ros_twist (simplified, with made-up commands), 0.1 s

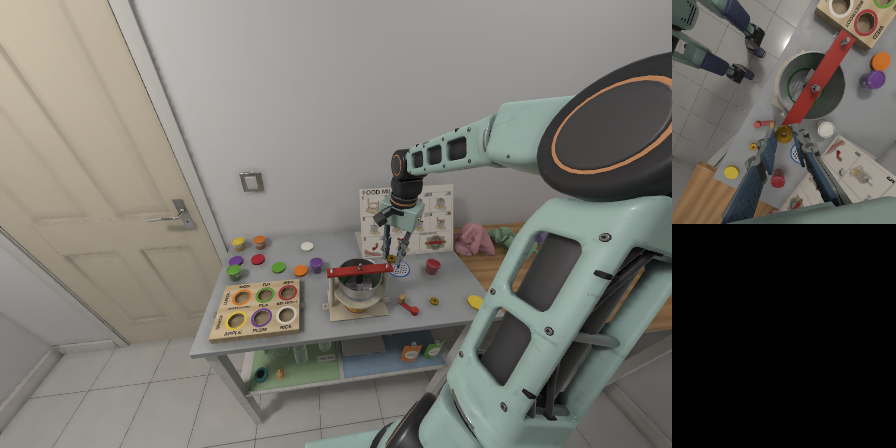R 460 -104 1091, 1 -1 -100, 69 72 0, 27. Base. Camera 6 124 1557, 80 -10 -59, -13 -99 0

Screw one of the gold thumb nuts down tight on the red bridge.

twist: {linear: {x: -0.007, y: 0.032, z: -0.039}, angular: {x: 0.02, y: -0.01, z: 0.15}}
gripper: {position: 0.020}
cmd_vel: {linear: {x: 0.000, y: 0.000}, angular: {z: 0.00}}
